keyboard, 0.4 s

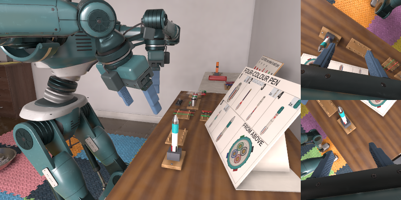R -22 144 464, 34 86 37, 74 0 -68, 80. L 16 155 686, 0 100 2, -4 -2 100, 70. Base. Camera 377, 0 28 96, 100 1 0

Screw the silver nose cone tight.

esc
